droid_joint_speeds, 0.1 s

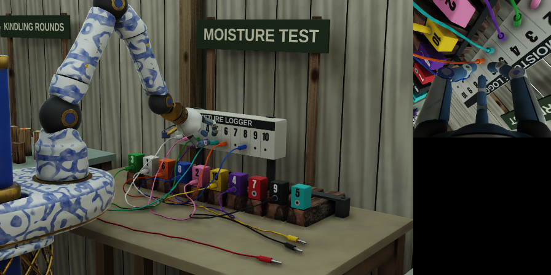R joints 9 22 -3 135 -16 -37 -2, 587 -71 1009, 86 -2 -52, 51 17 84, 23, tips 0 -19 147, 17 10 147, -17 9 147. Torso joints 565. Base. Camera -921 -1345 1364, 75 64 -18, 65 -76 1

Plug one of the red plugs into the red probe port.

[-0.07, -0.38, -0.25, 0.13, 0.44, 0.66, -0.14, 0.84, 0.000, 0.000, 0.000, 0.000, 0.000, 0.000, 0.000, 0.000, 0.000, 0.000, 0.000, 0.000, 0.00]
